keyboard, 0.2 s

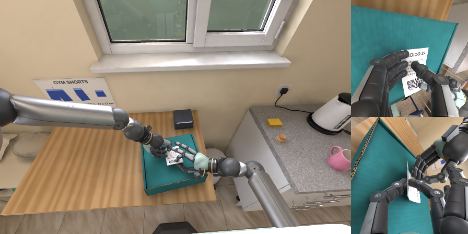R 11 640 292, -91 31 26, -13 -84 53, 0, tips 0 -10 143, 23 78 145, 0 3 143, -23 81 144. L -47 645 351, 48 87 11, 85 -49 20, 4, tips 0 12 145, 23 -10 147, 0 -10 147, -23 -10 146. Base. Camera 770, 0 75 66, 100 0 0

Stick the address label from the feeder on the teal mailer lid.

L> d2 f7
